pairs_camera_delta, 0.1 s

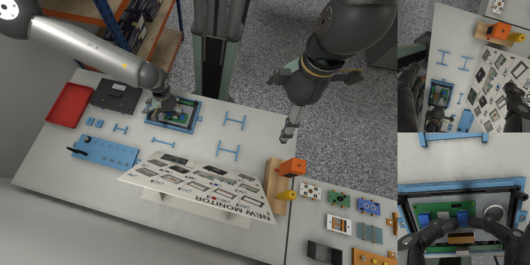R -126 -81 831, 2 36 93, -97 -23 11, 12, tips 0 -16 129, 23 104 128, 0 13 131, -23 104 128. L 199 -59 463, 3 34 94, -8 94 -34, 126, tips 0 76 145, 23 -74 147, 0 -74 147, -23 -74 147. Base. Camera 789, -2 -35 -94

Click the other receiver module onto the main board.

R: position x=+0 y=+0 z=+0 grip=+7 thumb thumb_x=+0 thumb_y=-4 thumb_z=+0 index index_x=+0 index_y=-1 index_z=+1 middle middle_x=+0 middle_y=+4 middle_z=+0 ring ring_x=+0 ring_y=-1 ring_z=+1 | L: position x=+0 y=+0 z=+0 | base forward=+0 left=+0 turn_left=+0.0
